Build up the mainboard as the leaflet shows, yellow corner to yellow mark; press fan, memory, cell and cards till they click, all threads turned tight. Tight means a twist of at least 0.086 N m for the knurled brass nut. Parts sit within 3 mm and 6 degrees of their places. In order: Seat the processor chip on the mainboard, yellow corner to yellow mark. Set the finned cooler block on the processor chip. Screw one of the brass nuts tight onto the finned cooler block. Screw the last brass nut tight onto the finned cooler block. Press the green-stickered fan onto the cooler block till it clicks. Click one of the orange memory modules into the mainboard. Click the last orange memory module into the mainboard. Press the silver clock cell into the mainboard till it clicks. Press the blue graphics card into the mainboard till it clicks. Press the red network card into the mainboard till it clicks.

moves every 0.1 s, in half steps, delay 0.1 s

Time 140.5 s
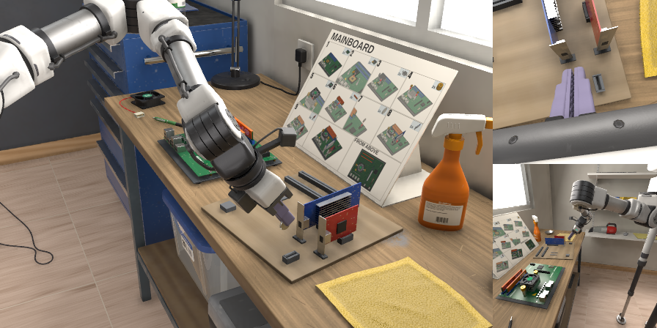C526 R518621447551581529553497415002e450542503

R480472601500504500500
R483480607500504500500e393508558
R486486612500506500500e392520552
R491494616
R493500615502504500500
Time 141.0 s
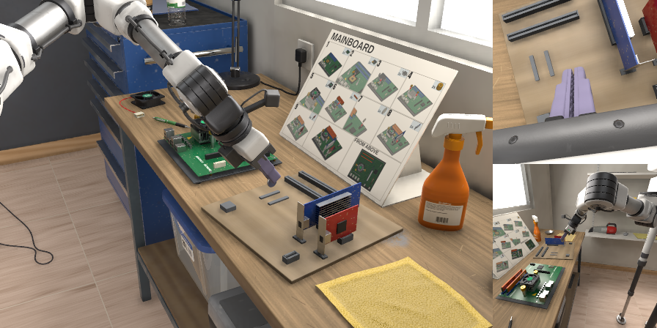C526 R514615474552581527549497413002e424540517

R492506613
R495510615502504502500
R497514614
R497516614
R496520613502502500500
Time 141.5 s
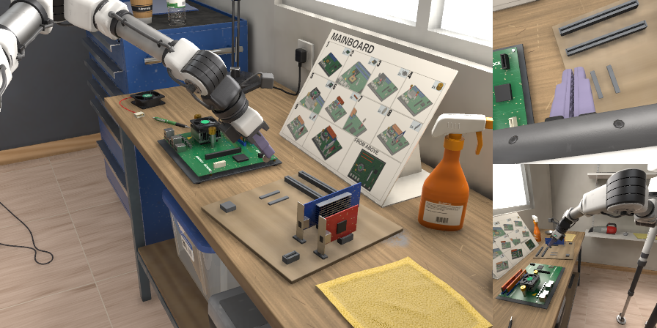C526 R513617504552581526547499412002e404541522

R498522610e472506503
R499526604500502502500e480510504
R499526594500502502500e487516505
R498526578e495522505
R499524559e499518504
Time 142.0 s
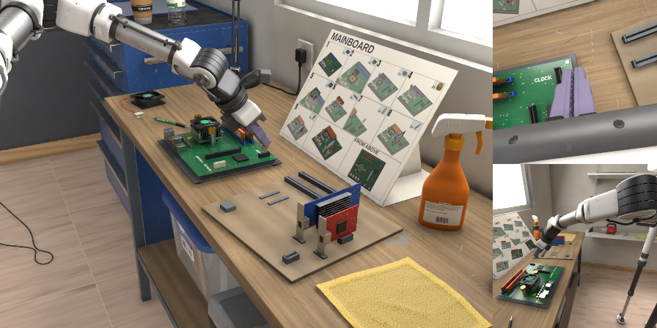C526 R512623531552581526545500411002e397544524

R500516533502500500500
hold
hold
hold
hold
R500506500
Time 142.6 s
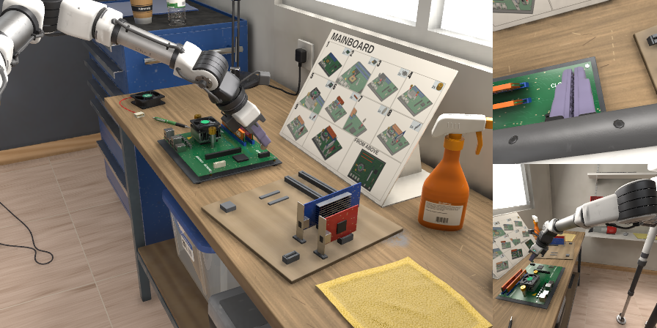C526 R512626537552581527545501411002e397547524

R500512500
R500514500
R500512500
R500512500
R500512500
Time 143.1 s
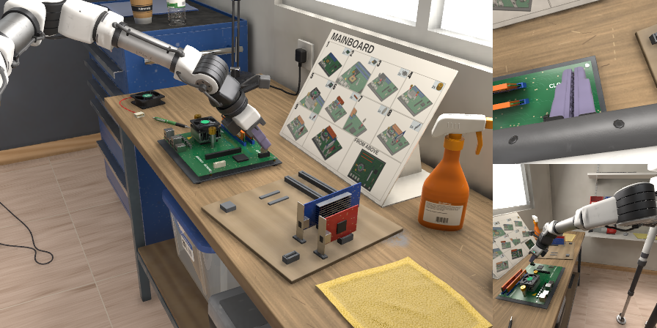C526 R512628537552581527545501411002e397548525

R500512500
R500514500
R500514500
R500512500
hold
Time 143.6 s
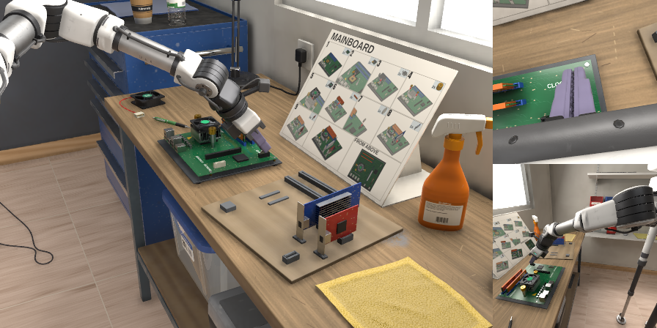C526 R512630537552581527545501411002e398550525

hold
R500506500
R500504500
R500500500
R500498500
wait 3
R500500500500500500513
hold
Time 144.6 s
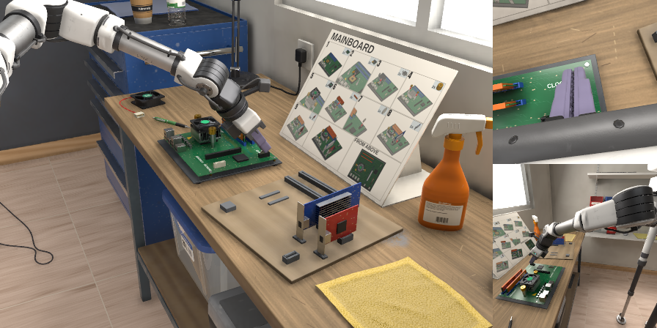C526 R512630537552581527545501411002e398549525

hold
hold
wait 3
R501486496500498500500
R502472491502496500500
R510462478502496500500
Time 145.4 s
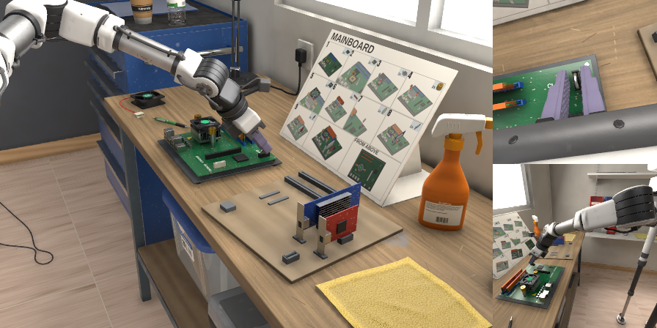C526 R512629537552581527545501411015e398549525

R517462462502496500500
R530464442500494500500e537474491
R536468430500494502500
R542472417500494502500
R544476408500494500500
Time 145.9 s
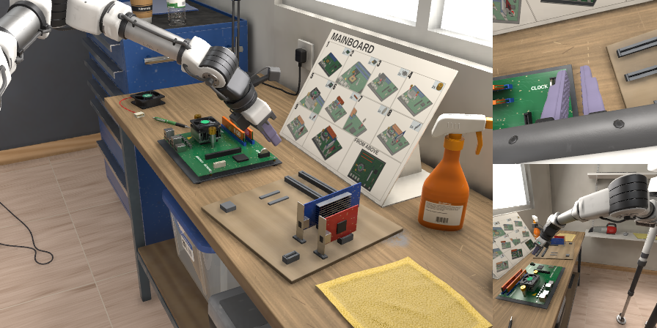C526 R518620525551581530549501413015e404543523

R549482402500494500500
R551484399500494500500e583492477
R550488397500494500500e586492472
R550490397e586496468
R551494399500496500500e587504464
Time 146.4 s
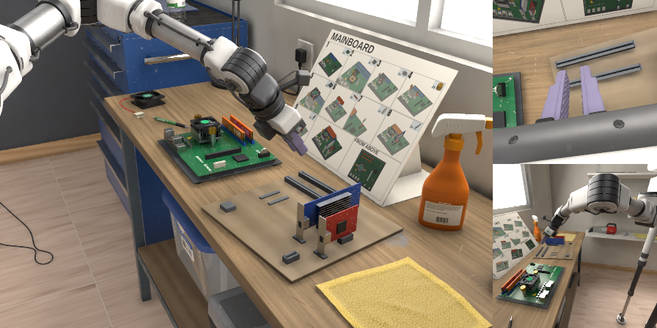C526 R530615500549581533554501416015e423541518

R547496404500496500500e582506460
R544500408498496498500e576508460
R540504419
R532508433500498500500
R523510449500498500500
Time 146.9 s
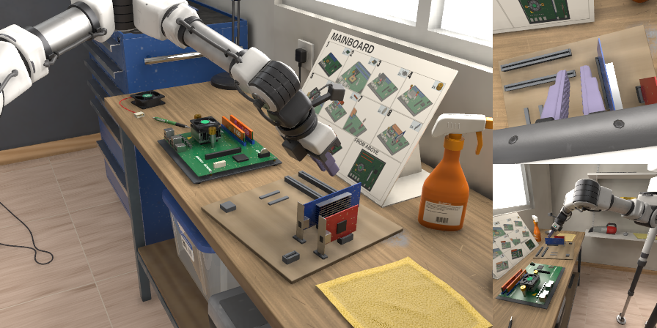C526 R542614476548581533557500417015e444543508

R513508471
hold
hold
hold
R500508500
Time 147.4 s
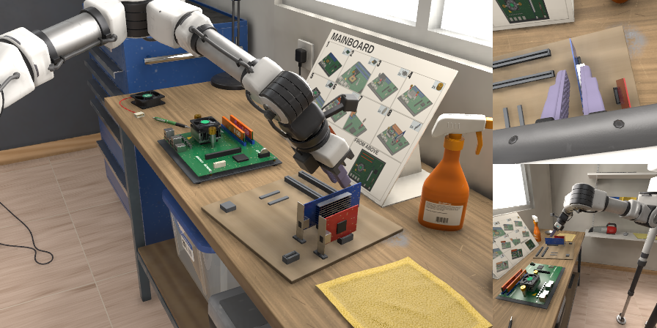C526 R545616469548581534557500418015e450545504

R500516500
R500520500
R500518500
R500516500
R500510500
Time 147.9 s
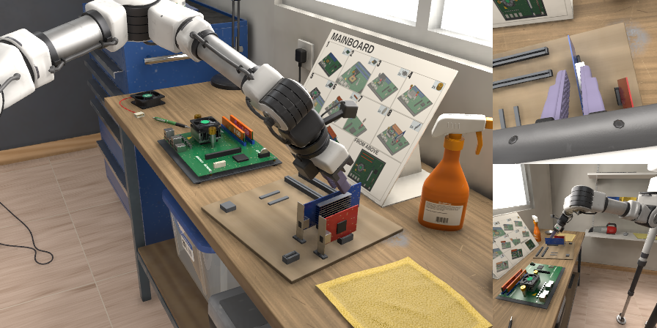C526 R545619469548581533557500418015e450547505

R500504500
hold
hold
R500500500500500500485
hold
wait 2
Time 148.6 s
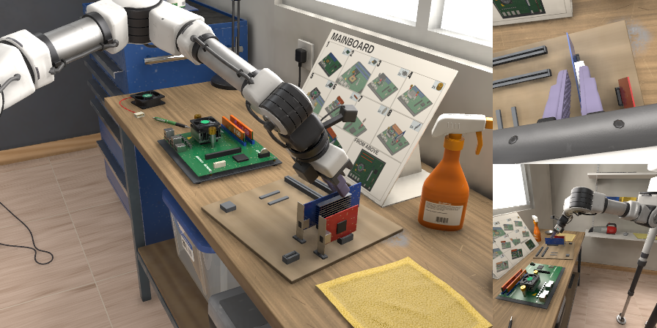C526 R545620469548581533557500418005e450547505

hold
hold
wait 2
R500486500
R498474502498502498500
R492464512497504496500e474474513
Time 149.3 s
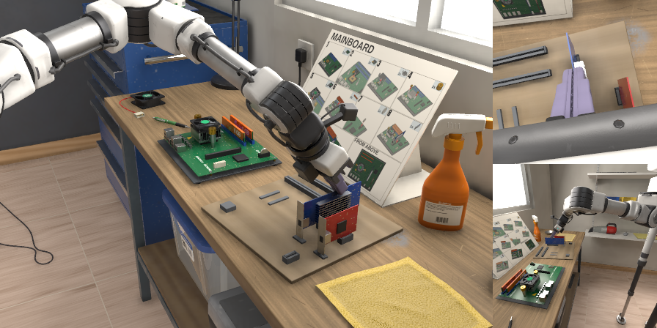C526 R545620469548581533557500418001e450547505

R480464524498504498500
R466464539498504500500
R456470551498504500500
R447474565500504498500
R442478572500506498500e412478539
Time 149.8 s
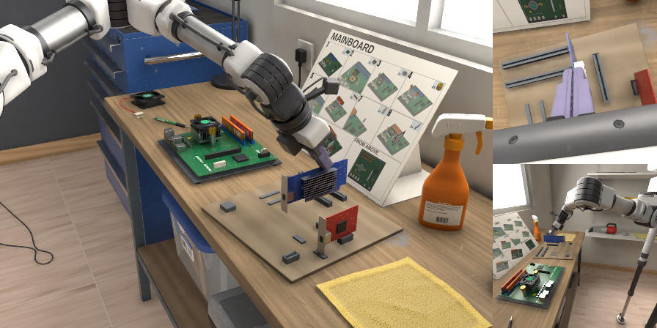C526 R538611478550581530554498416001e439541511

R435482579500506500500e401478537
R432486584e398482531
R430492586500504502500e395488527
R429496588500506502500e392492522
R427498591e393494516
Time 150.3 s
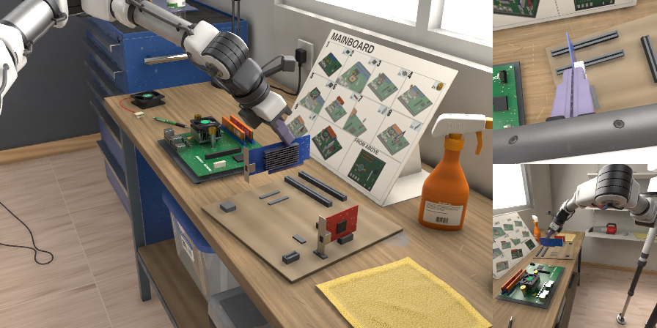C526 R521607499552581528550498414001e414537519

R427502589502504500500e394498509
R428506586502504500500e403498502
R430510584500504502500
R434512581500504502500
R439514576
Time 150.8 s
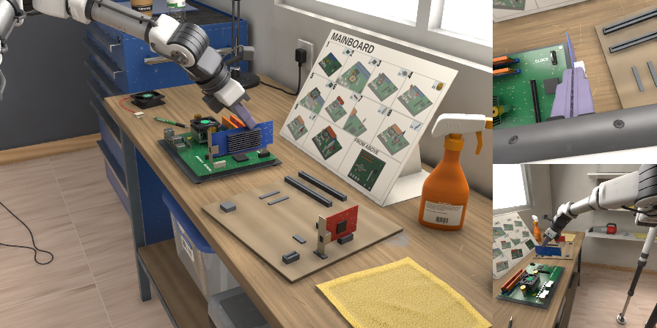C526 R502608521552581527547499412001e388536521

R443516567500502502500
R452516560502502502500e452504493
R460518548e466508494
R470518536500502500500e473506495
R483512519
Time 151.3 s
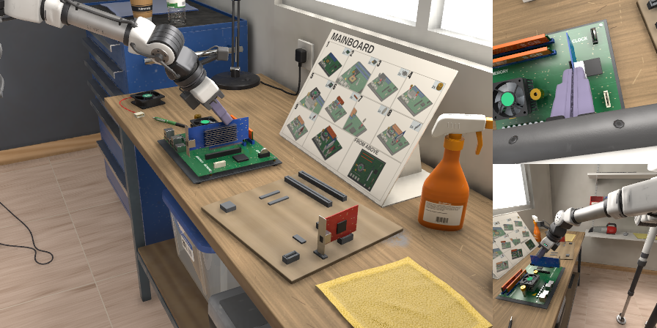C526 R489613537552581527545501411001e373538520

hold
hold
hold
R502506500
R500514500
R500516500
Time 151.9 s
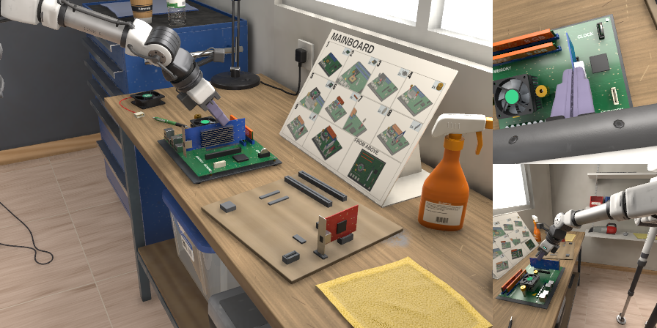C526 R488614539552581526545500410001e371539519

R500514500
R502514500
R500518500
R500518500
R498520500
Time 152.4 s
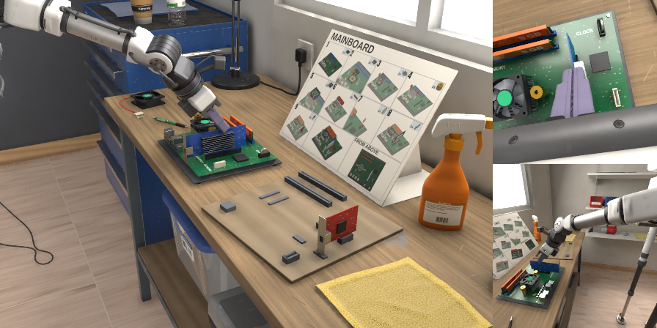C526 R488618539552581526545500410001e372542520

R498528500
R498534500
R500538500
R500538500
hold
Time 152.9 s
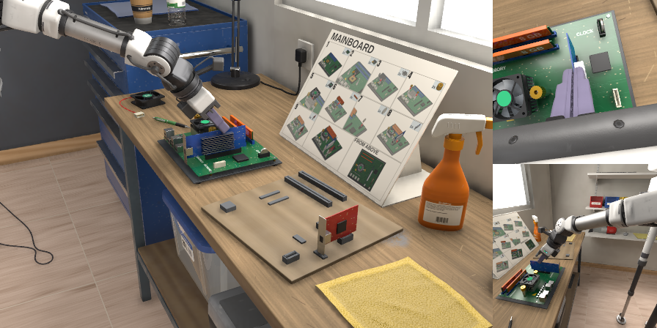C526 R488618539554580527544501410001e371543520

hold
R500526500
R500516500
R500506500
R500498500
R500496500
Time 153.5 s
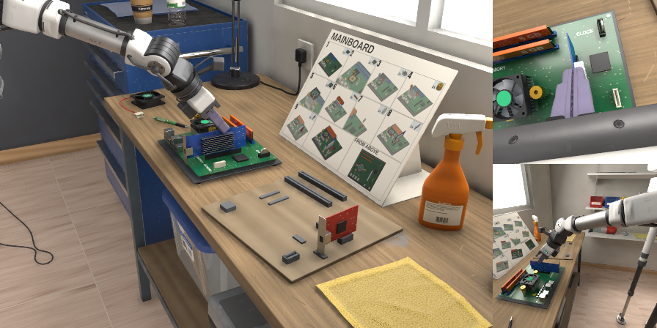C526 R488618539553580527545501410001e371543520

hold
hold
R500498500500500502515
R500500500
hold
hold
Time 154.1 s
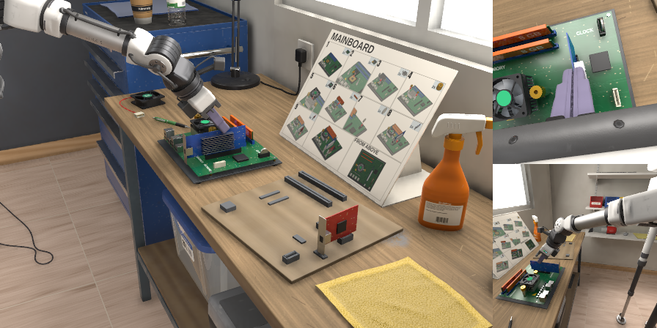C526 R488618539552581527545501410001e372542520

hold
hold
hold
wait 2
R503486495500498500500
R508470488502496500500
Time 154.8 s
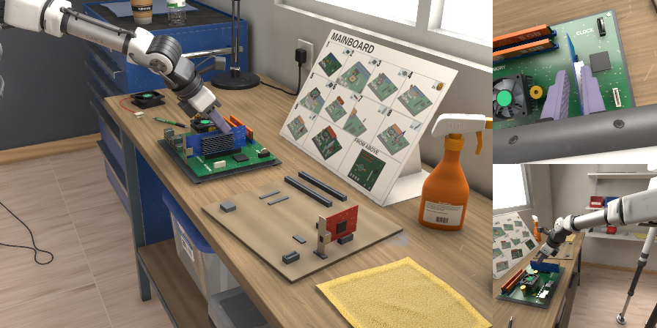C526 R488618539552581527545501411016e372542520

R519462472502496500500
R531464458502496500500e535474500
R542470439500496502500e547480503
R551476425500496502500e555512514
R557484414500494500500e568524516
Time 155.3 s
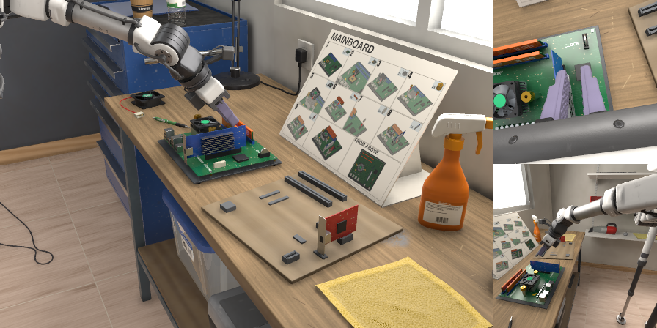C526 R494610530551581529548502412016e378537520

R563488409e581512511
R564494405500496500500e596498503
R566496405500496500500
R564500405500494500500
R564502405
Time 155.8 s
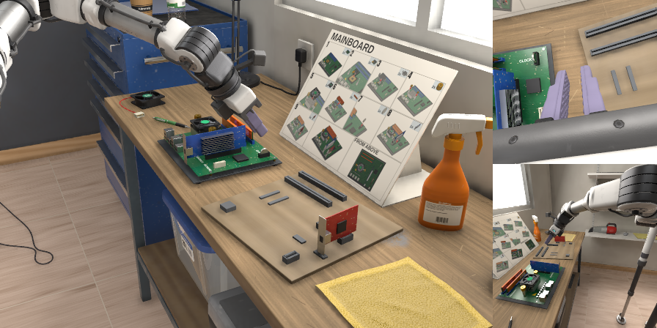C526 R510608507549581531551502414016e399539522

R563506403500496500500e608504480
R564508405498496500500e611508471
R564512405498496500500e609508464
R564514405498496500500
R564514405
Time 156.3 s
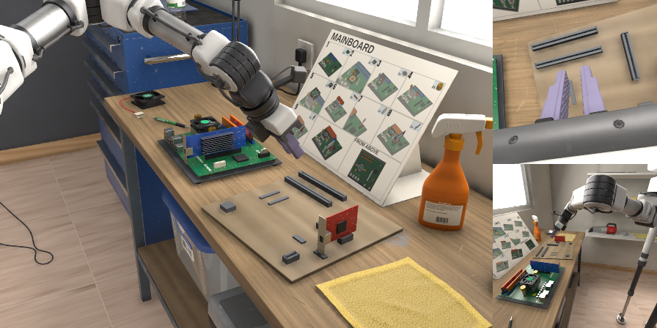C526 R526609482548581532555501416016e428541516

R562516407500498498500
R557518414500498498500e589518443
R551520422e575514445
R543520435498498500500
R533520449
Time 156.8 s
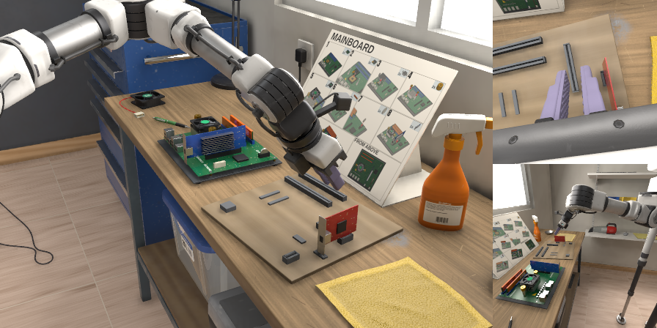C526 R542613459548581533557500418016e452546503

R519512472
R506504491
hold
hold
R500510500
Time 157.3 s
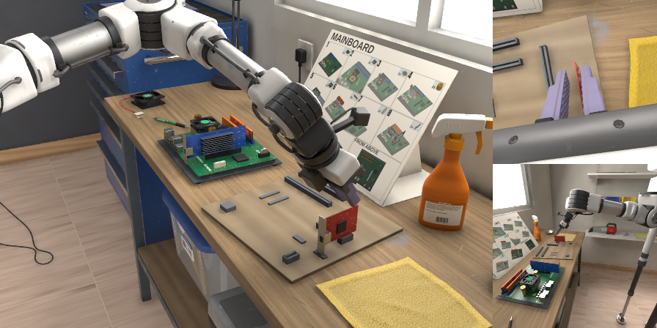C526 R546616452547582533557499418016e458549498

R500522500
R500528500
R500524500
R500518500
R500514500
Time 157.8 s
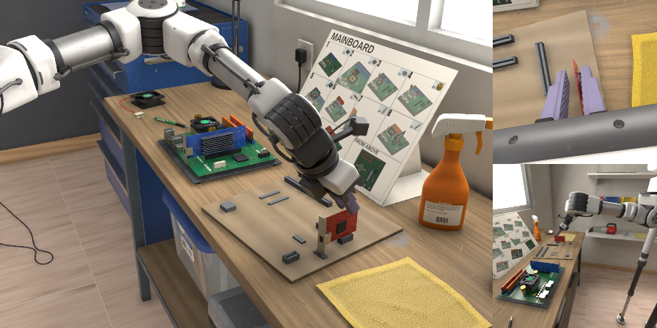C526 R547620452548582532557499418016e459551498

hold
hold
hold
R500500500500500498484
hold
R500500500500500500500
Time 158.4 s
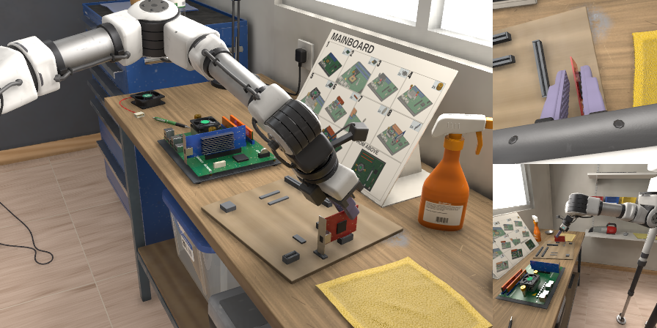C526 R547622452548582532557499418016e459553498

hold
hold
hold
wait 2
R500488500500502498500
R498474500498504498500
